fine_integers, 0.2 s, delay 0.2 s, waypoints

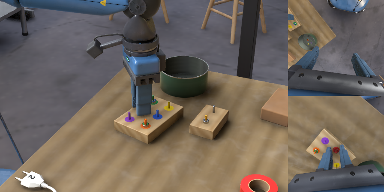R 460 -380 36, 0 0 -100, 0 100 0, 23. L 524 -95 266, 0 0 -100, 0 100 0, 94. Camera 231 -1177 554, 24 82 -51, 96 -29 -1
45979,-38036,3555,-7,-31369,-4,2349,52354,-9493,26588,3,-31412,-5,9400

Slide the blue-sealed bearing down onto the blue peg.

46040,-37947,4995,4,-31414,-1,2349,52334,-9470,26619,5,-31414,-3,9400
